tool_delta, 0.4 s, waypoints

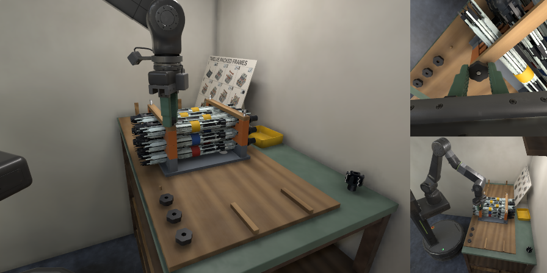R -85 175 549, 0 100 0, 25 0 97, 30. Base. Camera 343, 0 37 93, 100 -1 0

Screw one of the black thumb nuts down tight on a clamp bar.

R500500500500500538470 B500500500
